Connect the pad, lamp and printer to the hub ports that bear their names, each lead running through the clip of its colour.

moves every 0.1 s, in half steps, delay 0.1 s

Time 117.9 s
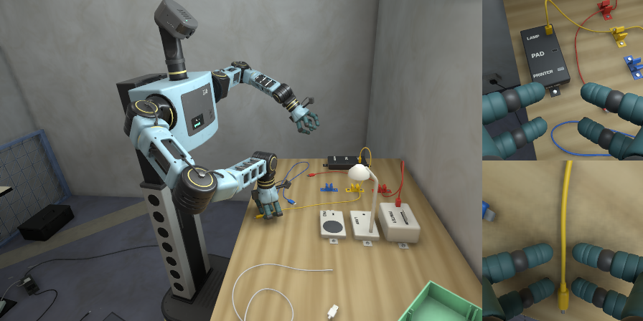C526 R504654453500600500532500405015t519485609i519516609m481515609r481485609e458584394 L565610538558574466450500413028t519522609i519478609m481478609r481522609e487550615

L498500498
hold
Rt500499500
R498502498498500502500t500505500i500495500m500495500r500505500
R498498498497500508500
R498496498495500511500i500495500 L498498498
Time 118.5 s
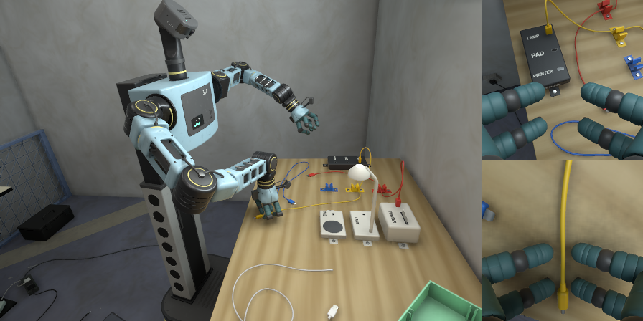C526 R504655453500600500532500405014t519485609i519515609m481515609r481485609e458584394 L565610538558574466450500413028t519522609i519478609m481478609r481522609e487550615

R500496500t500505500i500495500m500495500r500505500
Rt500505500i500495500m500495500r500505500
R498498500t500505500i500495500m500495500r500505500
Rt500505500i500495500m500495500r500505500
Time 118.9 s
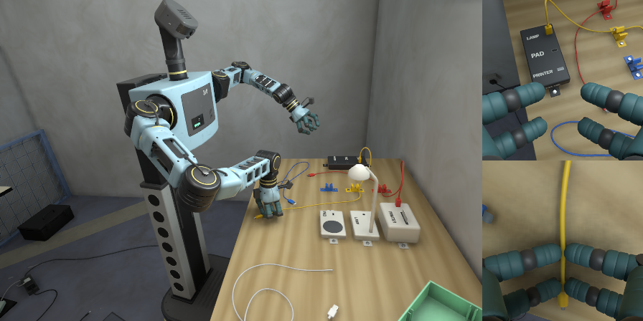C526 R504654453495600498532500405000t519492609i519509609m481508609r481492609e460584395 L565611537558574466450500413028t519522609i519478609m481478609r481522609e487550615

Rt500502498i500496498m500497498r500503498
Rt500504497i500494496m500495496r500505496
Rm500495496r500505496
hold
hold
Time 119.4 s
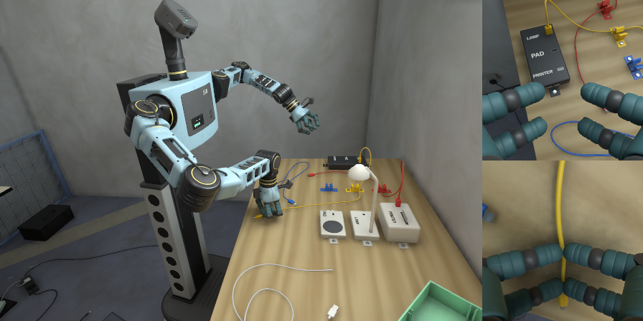C526 R504654453495600498532500405000t519493610i519508610m481506609r481494609e460584395 L565610537558574466450500413028t519522609i519478609m481478609r481522609e487550615

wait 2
R498498498
R498494498
R498482498
R498470498t500505497i500494496r500504497
R501458496500494498500i500493496m500495497r500505497
R507452491499488496500t500505496i500493495m500494496r500506496
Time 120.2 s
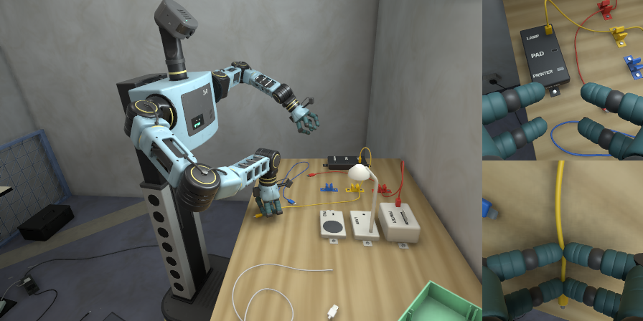C526 R504652453495600498532500405000t519493610i519508610m481507609r481494609e460583395 L565610537558574466450500413028t519522609i519478609m481478609r481522609e487550615

R516452482499476490500t500506496i500492495
R520458473500464486500i500491494m500493495r500507495
R529466465499452482500t500506495i500491493
R533474461499446480500t500507495i500490493m500492494r500508494
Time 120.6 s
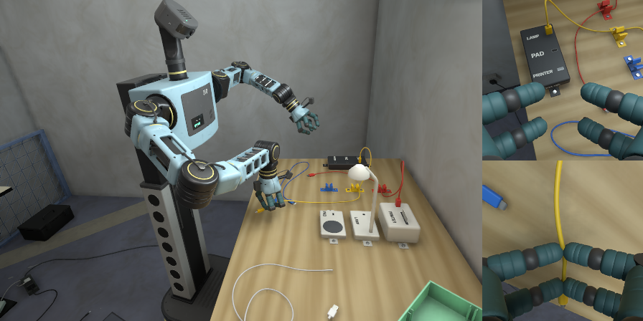C526 R506645451499600498540498408000t519493610i519508610m481507609r481494609e460579392 L565610538558574466450500413028t519522609i519478609m481478609r481522609e487550615

R538478458497442478500m500491494
R538480458497440476500t500507494i500489492m500491493r500509493
R542478458496442474500t500508494m500490492
R545478461498444472500i500488491r500510492
